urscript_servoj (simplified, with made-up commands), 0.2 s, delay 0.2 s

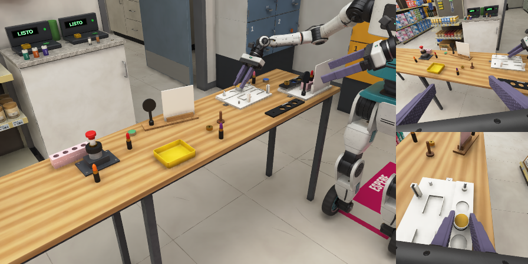R joints -34 47 44 85 -99 54 -40, 369 -655 847, 67 -1 -74, -2 -100 0, 34. L joints 64 23 -46 93 78 -63 165, 574 -57 1130, 32 -80 -50, -93 -37 0, 128. Torso joints 404. Base. Camera 1567 468 1531, -54 -67 -51, -76 65 -4
right: servoj([-0.5918, 0.8279, 0.7733, 1.4889, -1.7222, 0.9434, -0.6925])
right: rq_move(186)
left: servoj([1.1106, 0.3957, -0.8014, 1.6168, 1.3622, -1.0983, 2.8842])
left: rq_move(0)
set_torso([0.404])
set_base([0.000, 0.000, 0.0000])

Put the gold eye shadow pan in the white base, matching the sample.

right: servoj([-0.5746, 0.8194, 0.7457, 1.4635, -1.7204, 0.9245, -0.7167])
right: rq_move(195)
